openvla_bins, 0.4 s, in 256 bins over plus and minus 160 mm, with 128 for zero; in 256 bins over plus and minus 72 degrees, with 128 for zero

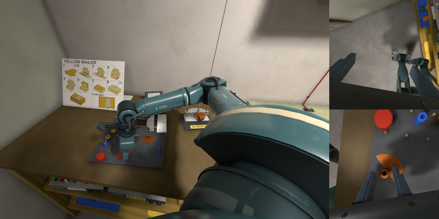R -163 178 533, -20 82 54, -28 -58 77, 33. L -559 203 -35, 0 80 60, 67 -45 59, 110. Base. Head -48 37. Camera 500, 0 -80 -60

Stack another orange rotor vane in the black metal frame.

128 133 132 128 128 128 76 128 128 128 128 128 128 255 128 128 128 128 128
